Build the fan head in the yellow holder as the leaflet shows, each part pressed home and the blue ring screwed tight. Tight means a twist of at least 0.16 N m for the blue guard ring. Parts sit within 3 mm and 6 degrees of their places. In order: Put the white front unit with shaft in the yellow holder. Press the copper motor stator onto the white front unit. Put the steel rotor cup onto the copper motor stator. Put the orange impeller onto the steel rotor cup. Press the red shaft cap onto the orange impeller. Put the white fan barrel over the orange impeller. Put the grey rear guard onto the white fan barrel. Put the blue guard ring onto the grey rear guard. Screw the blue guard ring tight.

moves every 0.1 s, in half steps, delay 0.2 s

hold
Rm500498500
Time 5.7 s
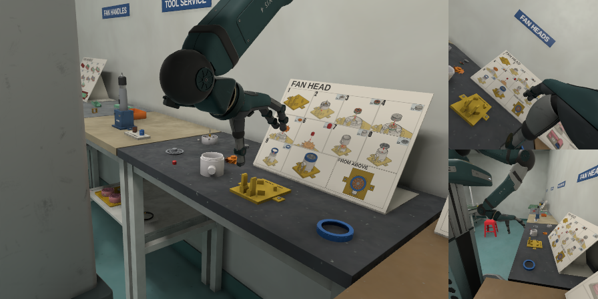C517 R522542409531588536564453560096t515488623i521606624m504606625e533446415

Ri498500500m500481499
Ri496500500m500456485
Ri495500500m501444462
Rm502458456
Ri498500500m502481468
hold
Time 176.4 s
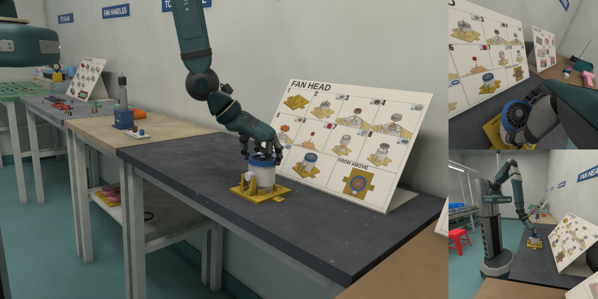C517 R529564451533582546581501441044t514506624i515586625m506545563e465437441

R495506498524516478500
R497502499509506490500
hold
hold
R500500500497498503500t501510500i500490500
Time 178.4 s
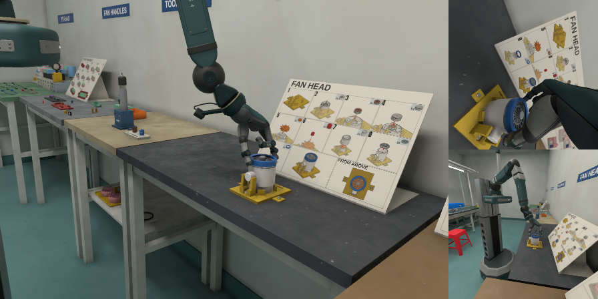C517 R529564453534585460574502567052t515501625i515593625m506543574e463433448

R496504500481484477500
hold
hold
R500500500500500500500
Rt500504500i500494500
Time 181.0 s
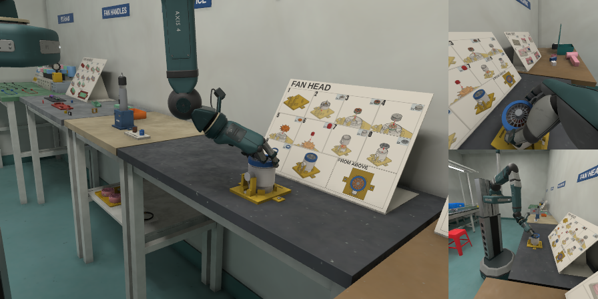C517 R529565451550568554571503430044t515506625i515586625m506544563e467443441

R498500501499498503500t501510500i501489500
R501500502492496507500t500503500i500496500
R503498503477484519500t500499500i500501500
R508494505463470531500t500497500i500503500
R512490508446452538500t499496500i500504500
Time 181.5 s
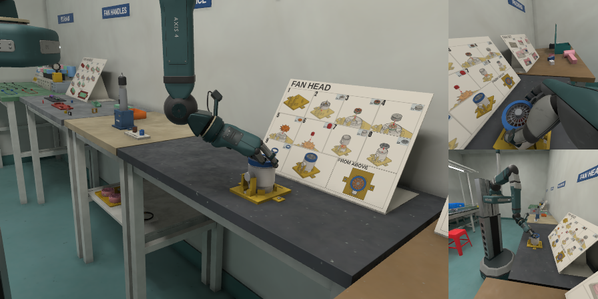C517 R529565451551567554571503430045t516506625i516586626m506545563e467444441

R512490508435434537500
R511492511432422530500t500499500i500503500m500500501
R507494512435414520500t499500500m500499505
R503494514436410507500t500499500i500502500m500500506
R499498513437408496500m500500506
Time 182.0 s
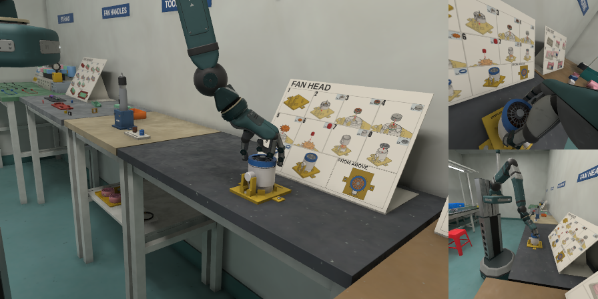C517 R529565452506597525595502470051t516502625i515591625m506545563e463433443

R496500512439410485500t500499500m500500506
R492504512437412475500m500499505
R488506509436418462500
R486508508439428452500
R487506505450448453500
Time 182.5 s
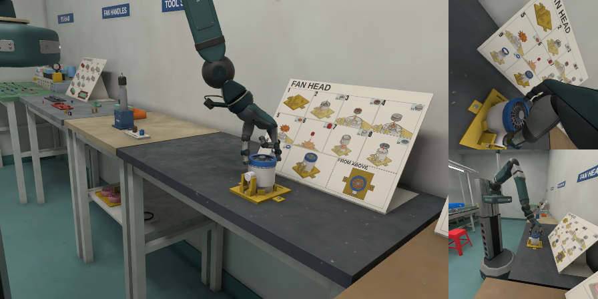C517 R529564453521592466583502556052t516501625i515593626m506543573e463433449

R490506502465466460500
R496504500481484477500
R497502499493494492500
hold
hold
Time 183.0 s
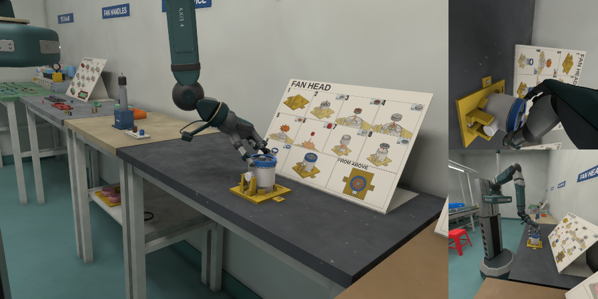C517 R528564453560565453559503581052t515501625i515593626m506543574e465440451

R502500499503502501500t500503500i500495500
R502500499503502503500
R502498499505506509500t500503500
R504496499512510515500t500503500i500495500
R507496497525522527500t500503500
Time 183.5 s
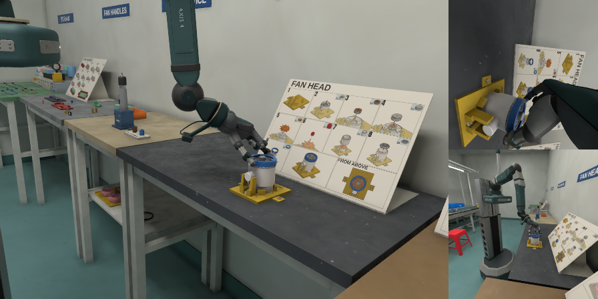C517 R528564453560565453559503581048t516503625i515589626m506543574e465440451

R510494498536538540500t500499500i499500500
R511494496549554544500t500504500i500496500
R511494494556570541500t501509500i501491500m500500497
R510494492560580533500t500513500i501486500
R507496491559584525500t501512500m500500497
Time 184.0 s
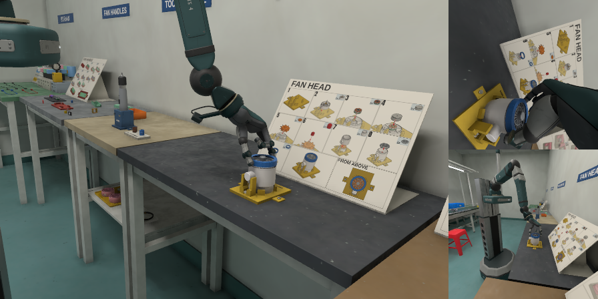C517 R529564453527589463578502562046t515504625i515587625m506543574e463433449

R504498488559586514500t501513500i501486499m500500497
R499500487559588503500m500500497
R493502488561586492500m500500497
R491504486564584482500i500486499m500500497
R489508489566578471500
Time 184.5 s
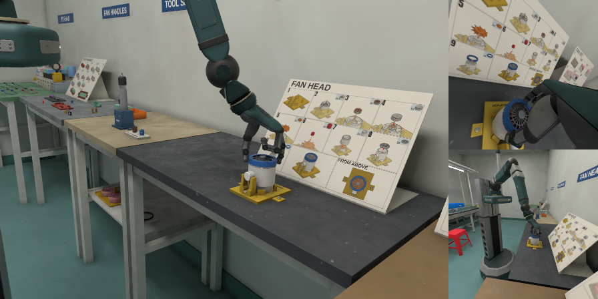C517 R530564452500599516598503483044t514505625i516585625m506543569e463432443

R488510492567568462500t503513500m500500497
R487510494556550462500
R488508496540532465500
R493506498522516479500m500501498
R496502500
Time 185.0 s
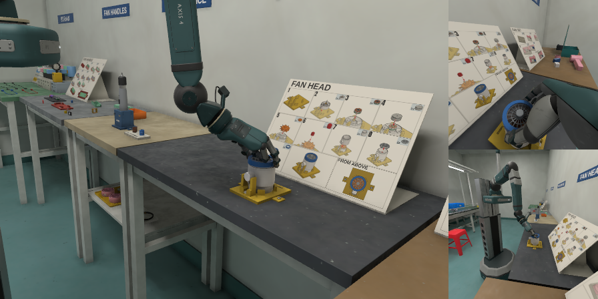C517 R529565451547571553573504431044t515505625i515585625m506543565e467443441

hold
hold
R499502503499498503500t501510500i501490500
R501500502492496507500t500503500i500497500
R503498503477484519500t500499500i500501500
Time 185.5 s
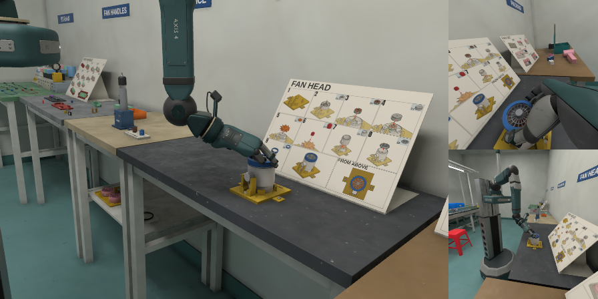C517 R529565451553564555570503429044t516505625i515585625m506544563e467445441

R508494505463470531500t500497500i500503500
R512492508446452538500t499495500i500504500
R512490508435434537500
R511490511432422530500t500499500i500504500m500500502
R507492512432414519500t500501500m500499506
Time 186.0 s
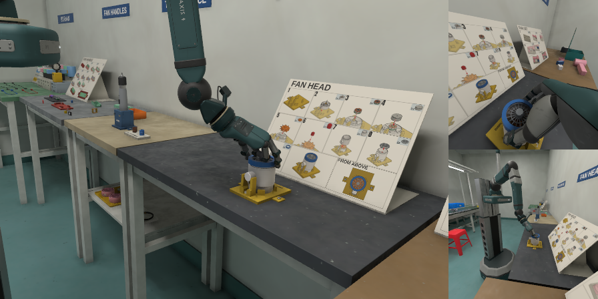C517 R529565452521589540587502450051t516501625i516590625m506544563e464434442

R503496514436410507500m500498507
R499498513437408498500t499500500m500499507
R494500513437410486500m500500505
R492502512439412474500m500501504
R488506509438420461500
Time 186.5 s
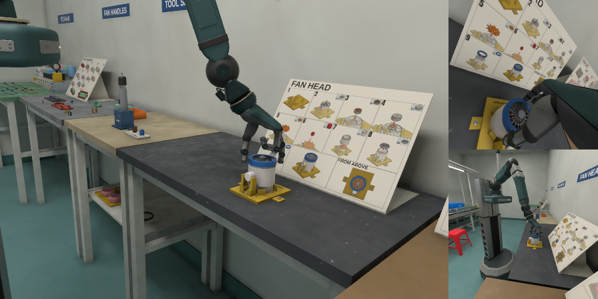C517 R529564453502599485596502528051t515501625i515593625m506543571e463432446

R486508508439428452500
R487508505450446453500
R490506502464466460500
R496504500480484476500
hold
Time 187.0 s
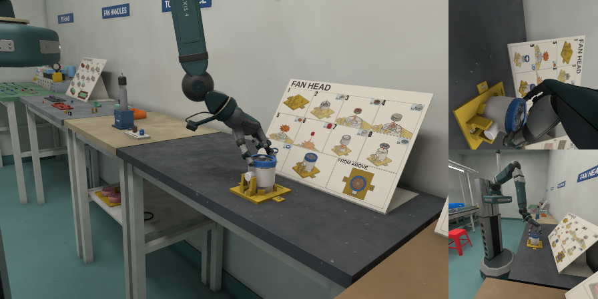C517 R528564453550574455564503576052t515501625i516593625m506544574e464437450

hold
R500500500500500500500
Rt500504500i499495500
R500500500501500502500
R500500500503502503500i500495500
R502498499507506508500t500499500i500495500
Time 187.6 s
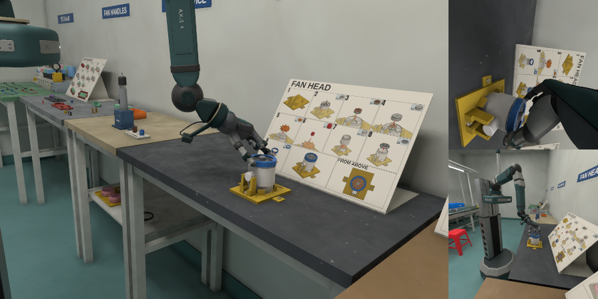C517 R528565453561564453559503581048t515503625i515589625m506544574e465440451

R504496499512510515500i500495500
R507496497523522528500i500499500
R509494496536536540500t500506500i500497500
R511494496549554544500t501511500i501491500m500500497
R511494494557570543500t501514500i501486500
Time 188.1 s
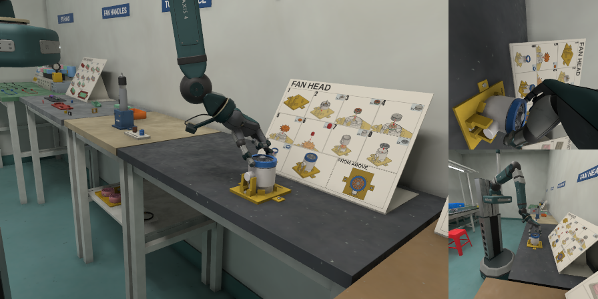C517 R529565453544579456568502573048t515502625i515586625m506544574e464436450

R509494490560580533500m500500497
R507496489558584523500t501513500i501485499m500500497
R504498488559586514500m500500497
R499500487559588503500m500500497
R494502489561586492500i501486499m500500497
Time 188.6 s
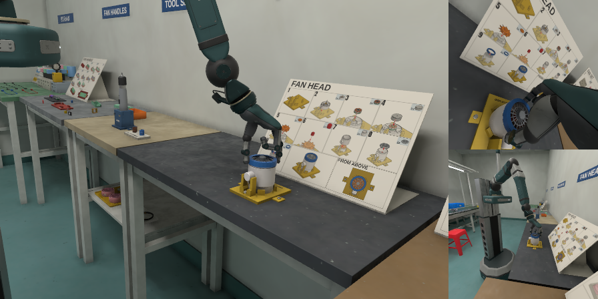C517 R530564452498600499600502507044t515505625i515585626m506544569e463432445

R491506488564584482500
R488508490566578471500t502513500m500500497
R486510490567568462500
R487510494556550462500
R490508495541532467500t502513500m500501498
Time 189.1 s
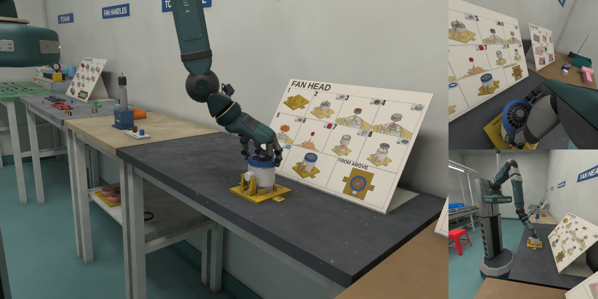C517 R529565452534581548579503439044t514505625i515585625m506544565e465438441

R493506498522516479500
hold
hold
hold
R498500501499498503500t501507500i500493500
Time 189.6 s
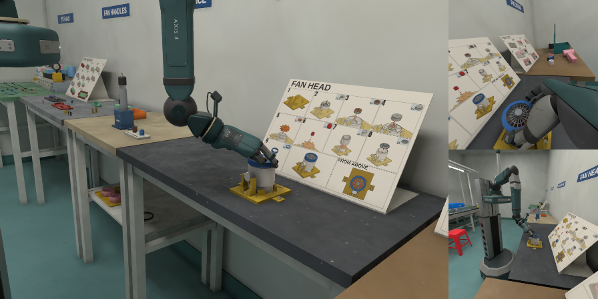C517 R529565451553564555570503429045t515505625i516585625m506545563e467446441

R501498502494496507500t499500500i500499500
R503496503479484519500t500498500i500502500
R506494504463470531500t500496500i500504500
R511492507446452538500t500496500
R512490510435434537500t500498500i500502500
R511490511432420530500i500503500m500500502
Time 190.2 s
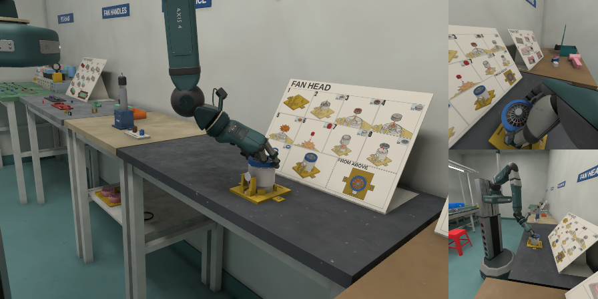C517 R529565451533582547580502440050t515502625i516589625m506545563e465437442

R507492512432414519500m500499506
R504496511436410507500
R500498511437408498500m500500506
R496500512439410487500m500500506
R492504512439412474500
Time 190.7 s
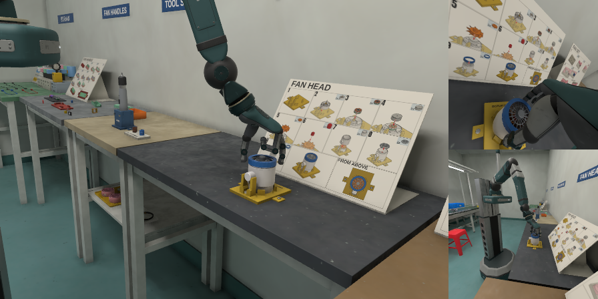C517 R529564452498600502600502503052t515501625i516592625m506544568e463432444

R486506509438418461500
R484508508439428452500
R487508505450446453500
R493506503464466460500
R496502501480484476500
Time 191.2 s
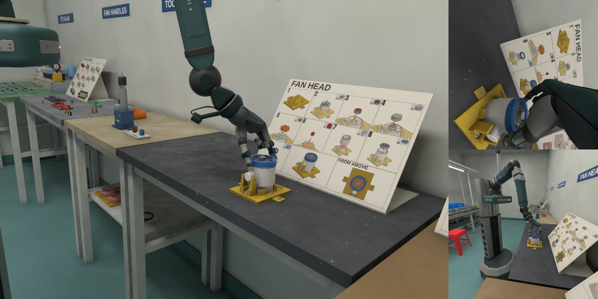C517 R528565453545578456567503574052t515501625i516592625m506544574e464437450

hold
R499500498499500498500
hold
hold
hold
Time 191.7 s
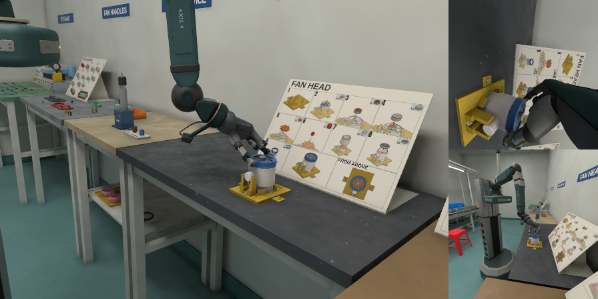C517 R528565453561564453559503581052t515501625i516592625m506544574e465440451

R500500500501500502500t500504500i499495500
R500500500501502504500
R502500499505506509500t500504500i500495500
R504498499512510515500t500504500i500495500
R506496500525522527500t500499500
R510494498536538538500t500503500
R511494496549554544500t501509500i501492500m500500497
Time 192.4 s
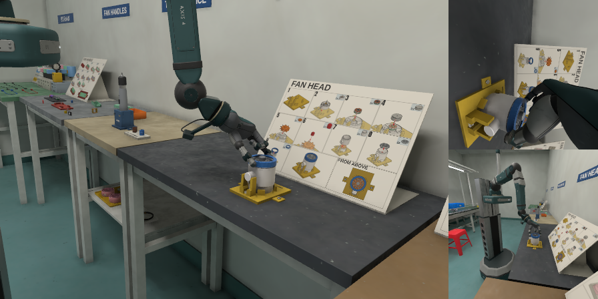C517 R528565453555570454562503579046t515504625i515587625m506544574e465438450

R512494493557570543500t502515500i501488500
R509494490560580533500m500500497
R507496489560584524500t502515500i501486500m500500497
R504498488558586512500i501486499m500500497
R499500487559588503500t502513499m500500497
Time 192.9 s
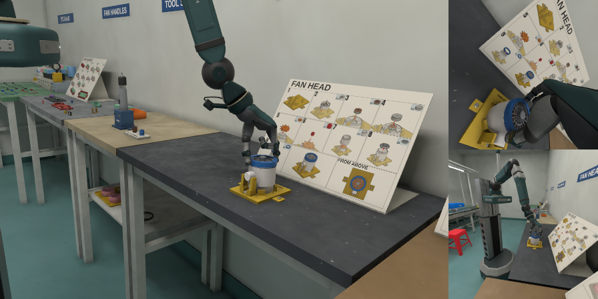C517 R529565453507597478593502537044t515506625i515586625m506544571e463432447

R496504489562586494500m500500497
R491506488564584482500
R488506490566576471500m500500497
R488508492567566462500
R489510493556550462500
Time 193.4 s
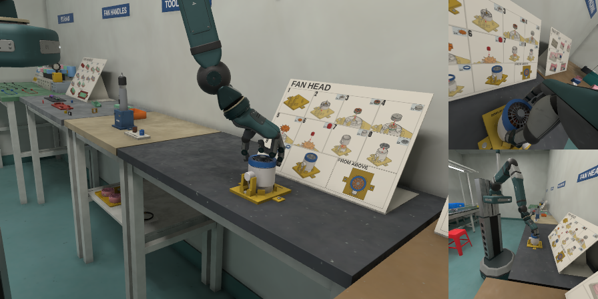C517 R529565452516592537589502454044t515506624i515586625m507544566e464435442

R490508495541532467500m500501498
R493504498522516479500
hold
hold
hold
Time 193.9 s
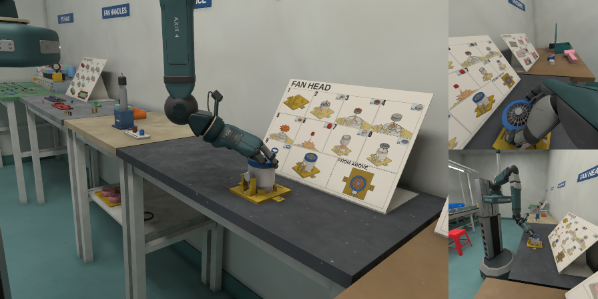C517 R528565451553564555570503429044t515506624i516586625m507545563e467446441

R500500500499498503500t501507500i500493500
R501500502494496507500t499500500i500499500
R505498502479486519500t500498500i500502500
R508494503463470531500t500496500i500504500
R511490507446452538500t500494500i500506500m500499503
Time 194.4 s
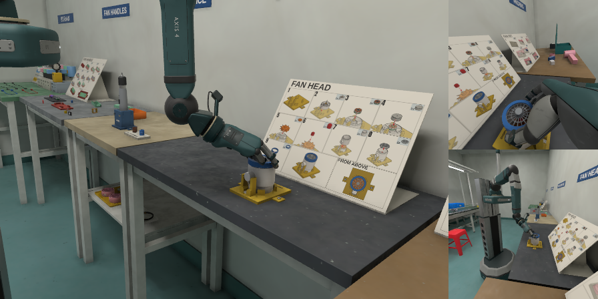C517 R529565451546571553573503432046t515505624i516588625m507545563e467443441

R512490508435434537500t500496500m500499507
R511492511432420530500t500498500i500502500m500498507
R507494512432414519500m500499507
R503496514436410507500m500500505
R499498513437410498500
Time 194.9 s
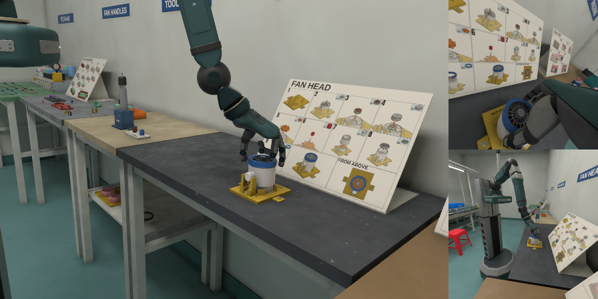C517 R529565452500599514599502486053t515500624i516593625m507543570e463433444

R496500512437410487500
R492502512439412474500
R488506509438418461500m500500501
R486508508439428452500
R487508505450446453500
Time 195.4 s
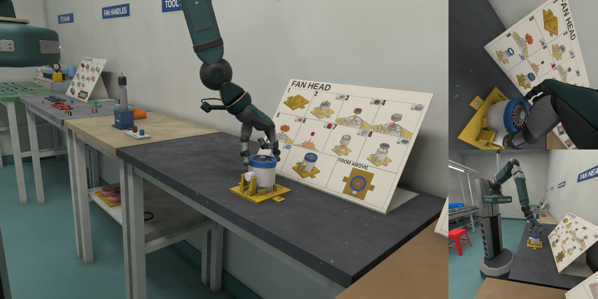C517 R529565453527589463579502562053t515500624i516593625m507543574e463433449

R490506502464466460500
R496502500480484476500
hold
R499500498499500498500
hold
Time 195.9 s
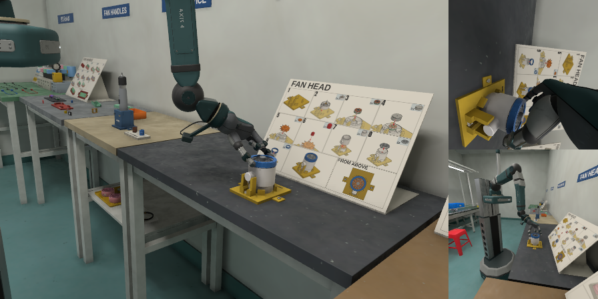C517 R528565453561564453559503581053t515500624i516593625m506543574e465440451

Rt500506500i500494500
R500500500501500502500
R501500502503502503500t500506500i500494500
R503500501507506508500t500506500i500494500
R504498499512510515500t500504500i500496500
R507496497523522528500t501509500i500492500m500500498
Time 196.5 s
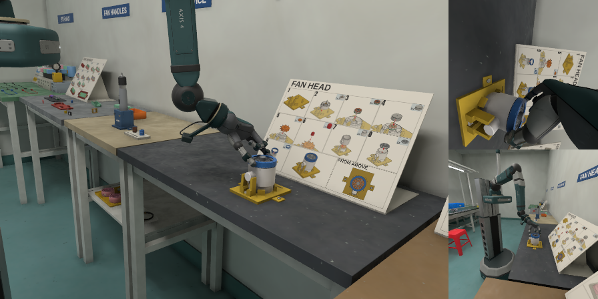C517 R528565453559566454560503580046t515505624i516587625m506543574e465439451

R509494496536536540500t501514500i500487500m500500497
R511494496549554544500t502515500m500500497
R512494493557570543500t502516500i501485500m500500497
R512496491560580533500m500500497
R507498491560584522500i501485499m500500497
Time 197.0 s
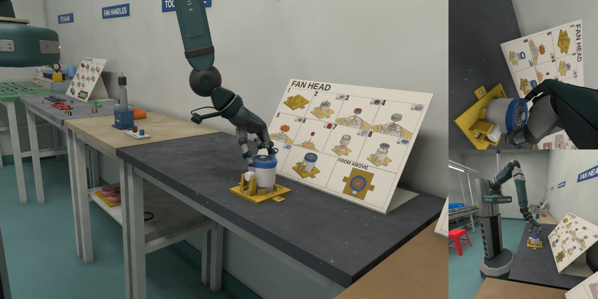C517 R529565453521592466582502557043t514506624i515586625m507543571e463433448

R502500489560588511500m500500497
R499502487559588503500
R496504489562586494500m500500497
R491506488564582482500
R488508490566576471500t502514499m500500497
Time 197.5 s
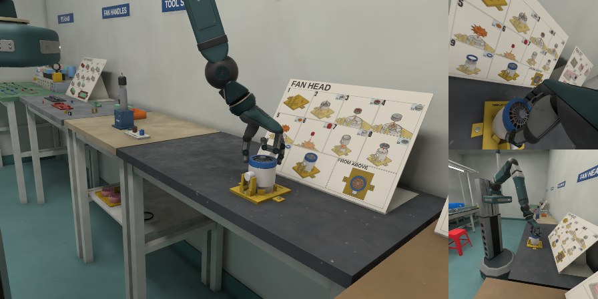C517 R529564452499599511599502490043t514507624i515586625m507544567e463432444

R488510492567566462500
R489510493556550462500
R490508495541532467500m500501499
R493506498522516479500
hold
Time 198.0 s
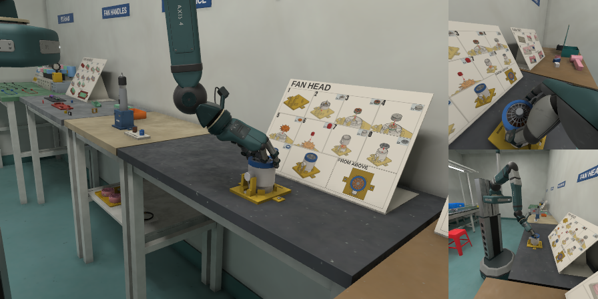C517 R529565451543574552574503433043t515507624i515586625m507544564e466441441

hold
hold
R500500500497498503500t500507500i500492500
R501500502492496507500t499500500i500499500
R505498502479486519500t500498500i500502500
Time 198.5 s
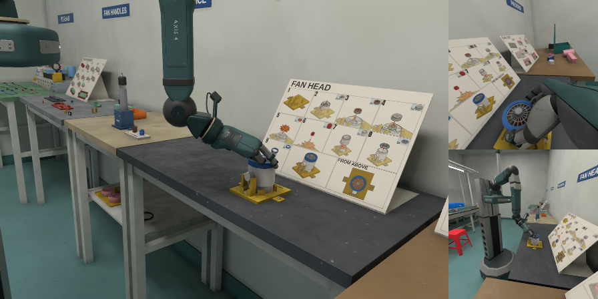C517 R528565451553564555570503429044t515507624i515586625m507544563e468446441

R508494503463472531500t500496500i500504500
R511490507446452538500t500495500i500506500m500499503
R512490510435432537500t499495500m500500506
R511492511432420530500t500498500i500502500m500499507
R507494512432414519500m500500506
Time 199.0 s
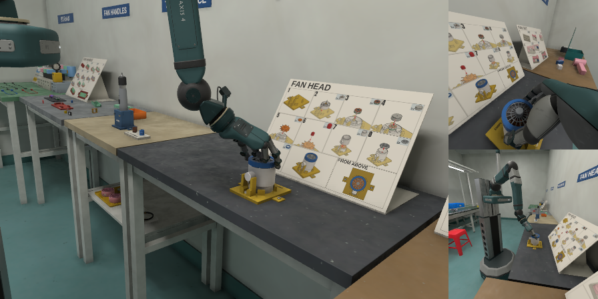C517 R529565452527586544583502444050t516503624i515591625m507544564e465437442

R503496514436410507500m500500505
R501498513437408498500
R496500512439410485500
R492502512439412474500m500500501
R486506509438418461500
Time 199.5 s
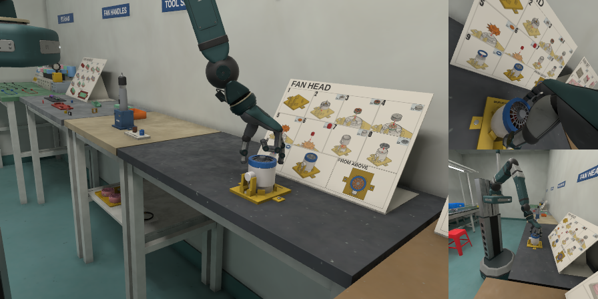C517 R530565453502599485596502528053t516501624i515593625m507544573e463432446

R486508508439428452500
R489508504450448453500
R490506502464466460500
R494502500481482477500
hold
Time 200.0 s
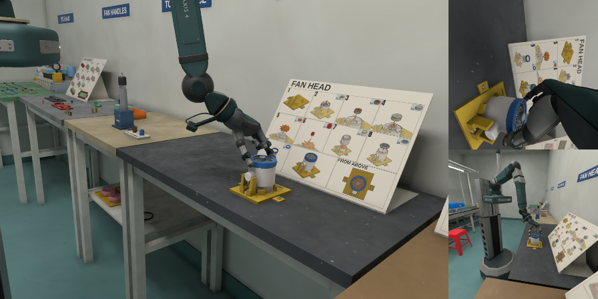C517 R529565453554571454562503578053t516501624i515593625m507544574e465439451

R499500498499500498500
hold
hold
Rt500506500i500494500
R502500499503502503500
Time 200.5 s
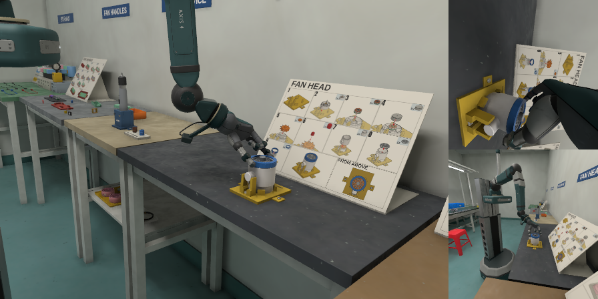C517 R528565453561564453559503581053t516501624i515593625m507544574e465440451

R502500499507506508500i500494500
R504498499512510515500t499500500i500494500
R508496499523522528500t500504500i500496500
R510494498536538540500t500510500i500491500m500500498
R511494496549554544500t502516500i501488500m500500497
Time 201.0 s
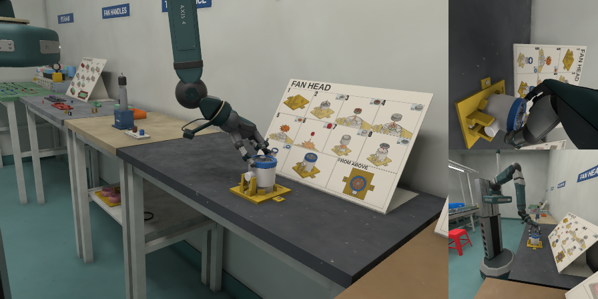C517 R528565453552572455563503577046t515504624i515587625m507544574e465439450

R512494493557570543500i501487500m500500497
R510496492560580533500t503516500i501486500m500500497
R507498491560584522500m500500497
R504500488558586512500m500500497
R499502487559588503500m500500497
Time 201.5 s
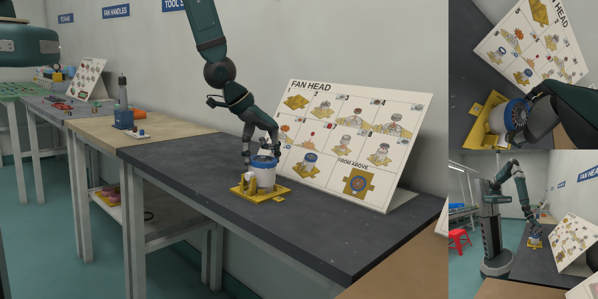C517 R529565453503599483595502530044t514506624i515586625m507544570e463433447

R496504489562586494500
R491506488564584482500m500500497
R488508490566578471500
R486510492567566462500t502514499m500500497
R489510493556548462500
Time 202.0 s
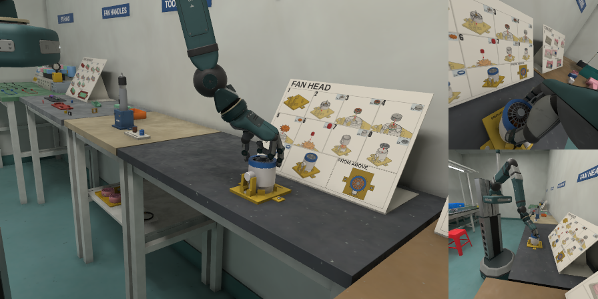C517 R529565452517592537589502454043t515507625i515587626m507544566e464434442

R492508495541532467500
R493506498522516479500m500501499
hold
hold
R500500500500500500500
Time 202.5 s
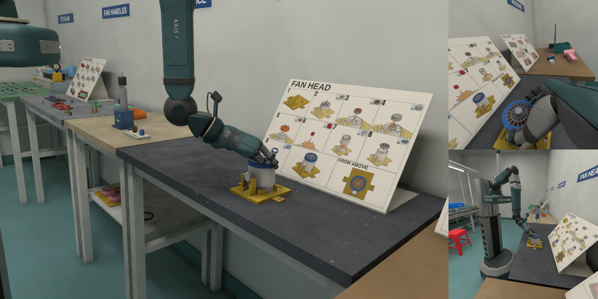C517 R528565451553564555570503429043t516507624i516587626m507544563e467445441

Rt500510500i500488500
R500500500499500503500t500503500i500496500
R501500502494496507500t500499500i500501500
R505498502481486518500t500497500i500503500
R508494503466474528500t500495500i500505500
R511490507450456536500
R512490508440440538500i500502500m500499502
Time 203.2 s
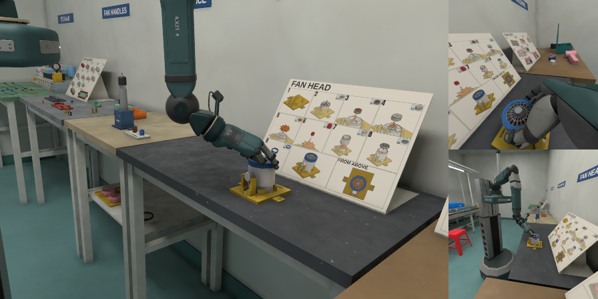C517 R529566451546571553573503432047t516505624i516589626m507545563e467443441

R510490509437428530500m500499506
R508494510438422522500t499499500m500498507
R504496511440418510500m500499507
R501496513442416500500m500500506
R498498511443416492500
